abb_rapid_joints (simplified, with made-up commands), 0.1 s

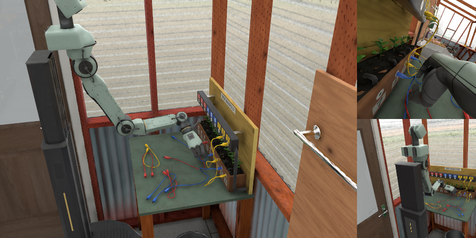R joints -9 18 74 -52 -83 106, 670 -89 70, 32 -21 -92, 0 -98 22, 12, tips 22 35 129, 23 78 131, 8 53 90, -13 48 79. Torso joints 785. Base. Camera 235 -1622 1121, 17 88 -45, 98 -20 -2
MoveAbsJ [-8.9,18.0,73.8,-52.3,-83.3,105.9], v10, fine, tool0;
g_MoveTo 11.5;
Set_thumb [21.7,34.6,129.1];
Set_index [23.4,77.8,130.6];
Set_middle [8.1,52.6,89.7];
Set_ring [-13.3,48.2,79.4];
Set_torso [785.1];
Set_base [0.0,0.0,0.0];

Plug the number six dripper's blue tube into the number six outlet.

MoveAbsJ [-8.9,17.9,74.4,-52.2,-83.5,105.5], v30, fine, tool0;
g_MoveTo 11.9;
Set_thumb [21.8,33.6,129.0];
Set_index [23.6,78.2,130.5];
Set_middle [7.4,52.6,89.5];
Set_ring [-13.3,48.1,79.5];
Set_base [-0.1,0.0,0.0];
